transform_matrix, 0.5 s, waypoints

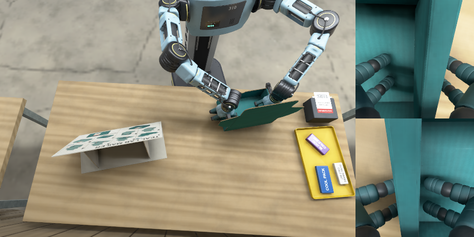R 513 -50 788, 0 -1 -100, 0 100 -1, 22, tips 19 -19 108, 19 18 108, -19 19 108, -19 -20 108. L 513 189 791, 0 3 -100, -1 100 3, 63, tips 19 39 122, 19 -40 123, -19 -38 123, -19 39 122. Base. Camera 839 -349 1857, -32 6 -95, 19 98 0
right matrix: -1.000 0.004 -0.003 0.513 0.005 1.000 -0.012 -0.050 0.003 -0.012 -1.000 0.788; gripper: 0.022; thumb: 0.019 -0.019 0.108; index: 0.019 0.018 0.108; middle: -0.019 0.019 0.108; ring: -0.019 -0.020 0.108
left matrix: -1.000 -0.005 0.001 0.513 -0.005 1.000 0.027 0.189 -0.001 0.027 -1.000 0.791; gripper: 0.063; thumb: 0.019 0.039 0.122; index: 0.019 -0.040 0.123; middle: -0.019 -0.038 0.123; ring: -0.019 0.039 0.122
base: 0.000 0.000 0.000

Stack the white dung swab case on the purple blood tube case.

right matrix: -1.000 0.004 -0.005 0.512 0.004 1.000 -0.001 -0.049 0.005 -0.001 -1.000 0.795; gripper: 0.024; thumb: 0.019 -0.020 0.108; index: 0.019 0.020 0.109; ring: -0.019 -0.020 0.109
left matrix: -1.000 0.003 0.003 0.513 0.003 0.999 0.044 0.191 -0.003 0.044 -0.999 0.796; gripper: 0.062; thumb: 0.019 0.038 0.122; index: 0.019 -0.039 0.122; middle: -0.019 -0.038 0.122
